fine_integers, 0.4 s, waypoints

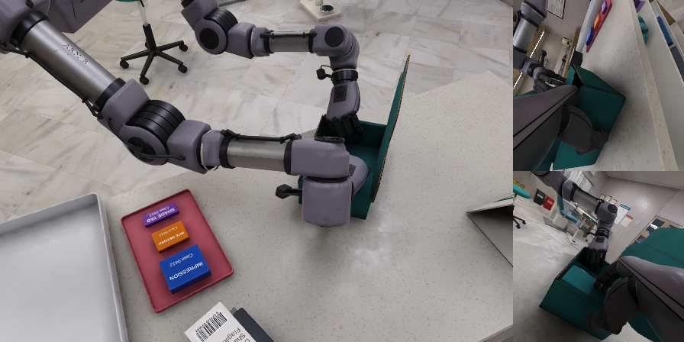R 610 -146 844, 2 29 -96, 9 95 29, 45, tips 15 18 124, 23 78 126, 5 78 125, -14 79 122, -35 79 109. L 609 69 780, 47 -16 -87, 22 97 -6, 3, tips 15 -34 124, 21 -53 125, 5 -51 125, -11 -49 121, -29 -49 109. Base. Camera 650 -668 1487, -25 61 -75, 95 31 -6
60966,-14588,84363,1422,30936,4619,4496,1496,1765,12420,2323,7753,12594,500,7770,12472,-1360,7856,12178,-3468,7859,10931,60947,6907,77969,2780,26107,-1514,335,1507,-3350,12396,2094,-5289,12482,500,-5082,12497,-1094,-4913,12148,-2851,-4913,10886,0,0,0

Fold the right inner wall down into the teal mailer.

61059,-14026,82539,1069,31177,3374,3667,1499,2435,12356,2322,7231,12456,500,7507,12440,-1250,7041,12178,-3345,7149,10930,60864,6987,77674,2762,26126,-1589,0,1706,-6352,11096,1994,-4201,12012,500,-3970,11836,-999,-4289,11867,-2851,-4714,10786,2,3,2
